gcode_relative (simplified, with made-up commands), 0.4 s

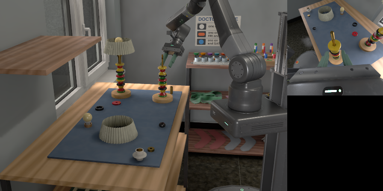R 292 -430 200, 55 45 -71, 64 -77 0, 41. Base. Camera 838 1338 699, -22 -91 -34, -97 24 -2

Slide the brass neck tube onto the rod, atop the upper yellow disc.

G91 G1 X-31.1 Y-35.7 Z-74.9 A0.1 B-0.1 C0.9 S34.8
